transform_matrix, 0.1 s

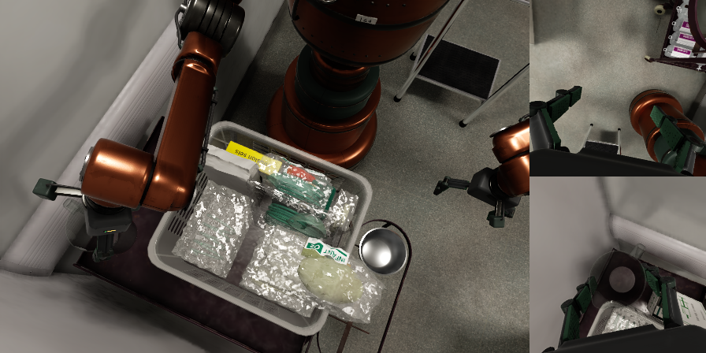R 844 -200 1063, 32 -34 -88, -74 -68 0, 94. L 347 494 761, 0 0 -100, 0 -100 0, 138. Camera 799 132 1766, -26 -14 -96, -47 88 0
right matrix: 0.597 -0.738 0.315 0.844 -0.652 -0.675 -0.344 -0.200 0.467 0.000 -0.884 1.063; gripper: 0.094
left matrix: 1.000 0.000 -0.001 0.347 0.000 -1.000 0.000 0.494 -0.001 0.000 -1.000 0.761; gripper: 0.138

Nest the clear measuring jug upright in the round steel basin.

right matrix: 0.650 -0.677 0.345 0.843 -0.596 -0.736 -0.320 -0.160 0.471 0.002 -0.882 1.129; gripper: 0.088
left matrix: 1.000 -0.001 -0.001 0.346 -0.001 -1.000 0.000 0.495 -0.001 0.000 -1.000 0.761
